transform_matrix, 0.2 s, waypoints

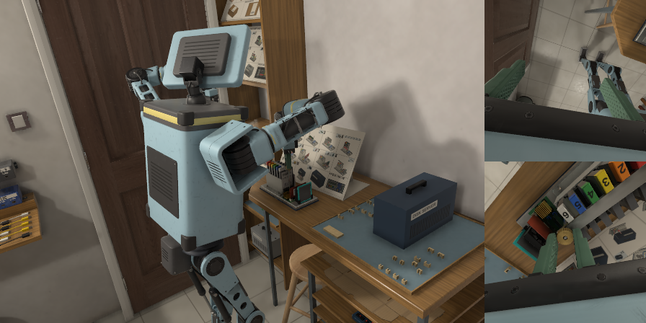R 402 -29 158, 0 0 -100, 54 84 0, 23. L 312 411 348, 0 0 -100, 0 -100 0, 110. Base. Camera -553 -1092 791, 52 76 -39, 80 -60 -12
right matrix: -0.842 0.539 -0.001 0.402 0.539 0.842 0.004 -0.029 0.003 0.002 -1.000 0.158; gripper: 0.023
left matrix: 1.000 0.001 0.000 0.312 0.001 -1.000 0.000 0.411 0.000 0.000 -1.000 0.348; gripper: 0.110
base: 0.000 0.000 0.000

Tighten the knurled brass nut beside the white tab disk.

right matrix: -0.844 0.537 -0.004 0.401 0.537 0.844 0.000 -0.030 0.003 -0.003 -1.000 0.158; gripper: 0.037
left matrix: 1.000 0.001 0.000 0.312 0.001 -1.000 0.000 0.410 0.000 0.000 -1.000 0.348
